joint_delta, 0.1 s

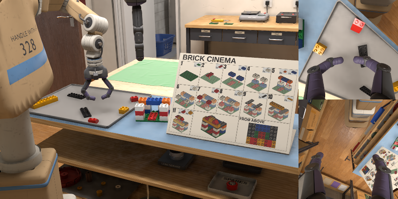R joints 136 14 -110 90 -84 44 71, 375 -163 410, 0 0 -100, 0 100 0, 126, tips 0 -74 146, 0 74 147. L joints 77 80 -109 127 -64 -21 139, 209 423 69, 0 0 -100, -99 -13 0, 22, tips 0 20 130, 0 -19 130. Torso joints 636. Base. Camera 361 -989 594, 3 93 -36, 100 -6 -5

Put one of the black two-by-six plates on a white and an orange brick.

L485526494510517486498501t500500500i500500500 B500500500
